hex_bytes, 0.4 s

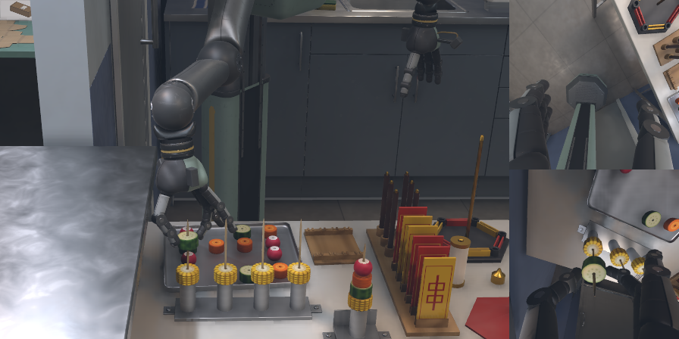R -107 687 1251, 11 98 -18, 84 0 54, 33, tips 0 -27 145, 23 84 143, 0 24 146, -23 82 144. L 415 575 1839, 0 100 0, -57 0 -82, 126, tips 0 76 145, 23 -74 147, 0 -74 147, -23 -74 147. Base. Camera 855, 1 41 91, 100 -2 0

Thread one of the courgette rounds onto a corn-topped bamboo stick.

8778079EF82476F89ADAB800800800800800800800800800800800800800800800800800800000800800800800800800800800800800800800800800800
